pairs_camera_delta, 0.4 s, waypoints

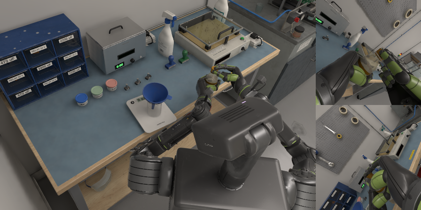R 245 -150 1112, -93 -31 19, 36 -70 62, 8, tips 14 33 122, 22 43 122, 6 69 125, -10 40 61, -21 39 55. L 262 -115 1187, 78 -40 49, 62 63 -47, 1, tips 15 -32 120, 20 -55 123, 5 -42 117, -12 -49 119, -28 -61 108. Camera 1004, 5 -65 -76

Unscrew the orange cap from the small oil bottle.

R: position x=+0 y=+0 z=+1 rotation rx=-0.1 ry=+0.0 rz=-0.1 grip=-8 thumb thumb_x=+9 thumb_y=+47 thumb_z=-31 index index_x=-4 index_y=-13 index_z=-8 middle middle_x=-2 middle_y=-34 middle_z=-19 ring ring_x=+0 ring_y=+1 ring_z=-4 little little_x=+0 little_y=+1 little_z=-3 | L: position x=+0 y=+0 z=-1 rotation rx=+0.1 ry=+0.0 rz=+0.1 grip=-1 thumb thumb_x=+4 thumb_y=-41 thumb_z=-20 index index_x=+0 index_y=+21 index_z=-9 middle middle_x=+1 middle_y=+7 middle_z=-4 ring ring_x=+0 ring_y=+2 ring_z=-1 little little_x=+1 little_y=+5 little_z=-1
